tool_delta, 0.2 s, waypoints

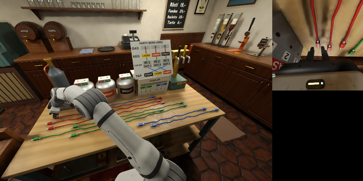R -585 557 454, -51 86 -4, 25 10 -96, 24. Base. Camera 1396, 0 60 80, 100 0 0

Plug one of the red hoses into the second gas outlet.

R508502512500500500500 B500500500
